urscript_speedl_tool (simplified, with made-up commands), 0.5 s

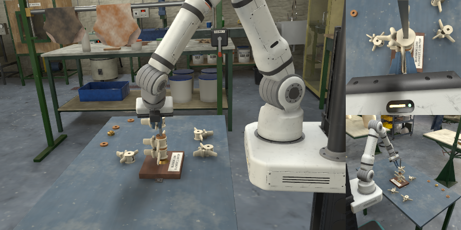R -75 374 977, -3 82 57, 100 2 2, 10. Base. Camera 557, -2 33 94, 100 6 0

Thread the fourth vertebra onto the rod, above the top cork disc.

speedl(in_tool([-0.031, 0.002, 0.046, 0.00, 0.00, 0.00]), a=5)
rq_move(255)
set_base([0.000, 0.000, 0.000])
